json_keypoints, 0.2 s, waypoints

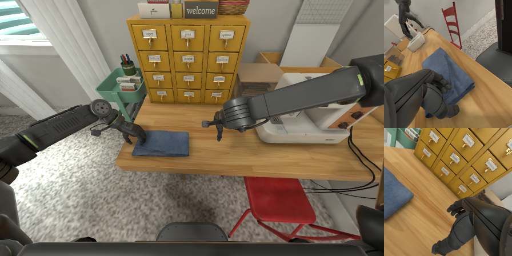R 461 -99 880, 0 0 -100, 100 0 0, 72, tips 12 -3 104, 18 82 105, 3 81 105, -11 82 103, -24 82 89. L 472 262 774, -6 6 -100, 1 100 6, 35, tips 13 -15 104, 18 -63 105, 3 -63 105, -10 -64 102, -23 -66 91. Base. Camera 131 1 1267, 66 0 -75, 0 -100 0
{"right": {"points": [460.9, -99.9, 1000.1, 415.1, -99.2, 880.1, 506.6, -99.5, 880.1], "thumb": [12.0, -2.7, 104.0], "index": [17.7, 81.7, 105.5], "middle": [3.1, 81.2, 105.2], "ring": [-10.7, 81.6, 102.6], "little": [-23.6, 82.0, 88.9]}, "left": {"points": [479.3, 254.6, 893.7, 472.1, 289.8, 775.9, 471.6, 234.8, 772.4], "thumb": [12.7, -15.4, 104.3], "index": [17.6, -63.2, 105.2], "middle": [3.3, -62.9, 105.1], "ring": [-10.5, -63.7, 101.6], "little": [-22.8, -65.6, 91.5]}, "base": [0.0, 0.0, 0.000]}

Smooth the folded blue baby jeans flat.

{"right": {"points": [461.3, -99.4, 1000.0, 415.6, -98.8, 880.0, 506.9, -99.2, 880.0], "thumb": [12.1, -2.6, 104.1], "index": [17.6, 81.2, 105.4], "middle": [3.2, 81.4, 105.2], "ring": [-10.7, 81.8, 102.6], "little": [-23.5, 82.2, 88.9]}, "left": {"points": [479.5, 254.4, 887.3, 471.9, 290.7, 769.8, 471.4, 234.6, 766.0], "thumb": [12.8, -15.3, 104.2], "index": [17.6, -64.6, 105.2], "middle": [3.2, -64.1, 105.1], "ring": [-10.5, -64.6, 101.5]}, "base": [-0.2, -0.1, 0.000]}
